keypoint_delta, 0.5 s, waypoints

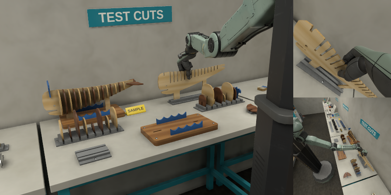R 223 359 1470, 24 96 11, -42 0 91, 0, tips 19 46 148, 30 65 150, 8 65 149, -14 50 69. Base. Camera 1307, -2 31 95, 100 5 0

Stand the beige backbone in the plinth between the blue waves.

R490440455496501507500500499t502520493i498489496m499490495r500501499 B500500500
